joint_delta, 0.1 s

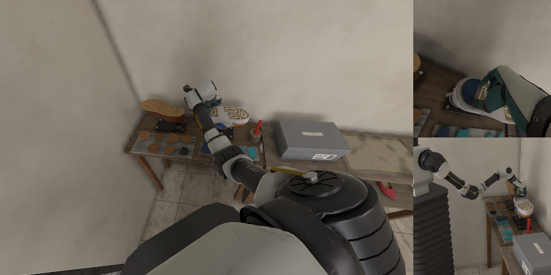R joints 37 8 70 -19 -80 43, 600 -377 200, 0 -1 -100, 67 -74 1, 25, tips 15 19 125, 16 75 126, 6 43 74, -10 40 66, -21 39 60. Torso joints 438. Base. Head -30 52. Camera 57 -43 754, 54 -31 -79, -50 -87 0

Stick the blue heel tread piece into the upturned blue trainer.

R507495493498505502499t504500500i502499500m499500500r501500500l500500500 B500500500 E500500
